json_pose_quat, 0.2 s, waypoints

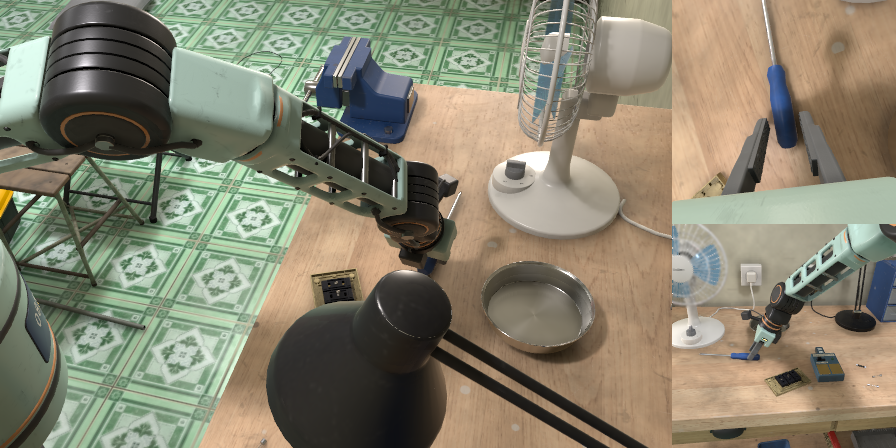R 710 -208 17, 38 28 -88, 59 -81 0, 33. Camera 269 -782 775, 32 65 -69, 87 -49 -5
{"arm": {"position": [0.710, -0.208, 0.017], "rotation": [0.075, -0.922, -0.303, -0.230], "gripper": 0.033}}

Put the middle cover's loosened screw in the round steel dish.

{"arm": {"position": [0.697, -0.207, 0.041], "rotation": [0.070, -0.927, -0.304, -0.210], "gripper": 0.028}}
